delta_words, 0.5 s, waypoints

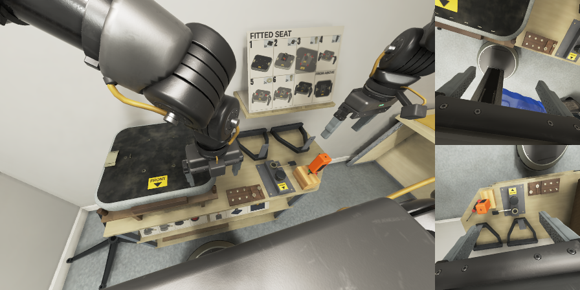R 378 308 317, -2 100 1, -96 -2 -29, 110. L -10 356 190, 0 100 0, 97 0 26, 110. Base. Head -15 50. Camera 755, 0 77 64, 100 0 0

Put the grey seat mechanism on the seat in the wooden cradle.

R right 39 down 26 near 22 tipaway 3 ccw 12 tipleft 6 L away 1 B500500500
